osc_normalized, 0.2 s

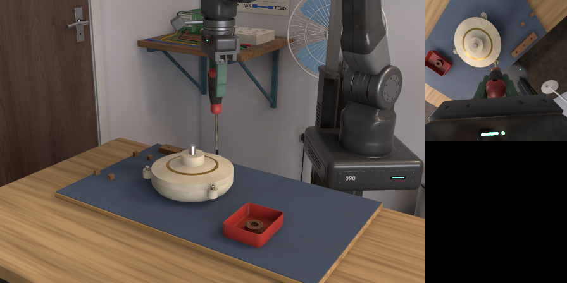R 299 -434 216, 0 0 -100, -97 -23 0, 31. Camera 1434 -517 529, -93 6 -36, 6 100 1

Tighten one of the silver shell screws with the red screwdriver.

[0.000, 0.000, 0.000, 0.001, -0.001, -0.494, 0.60]
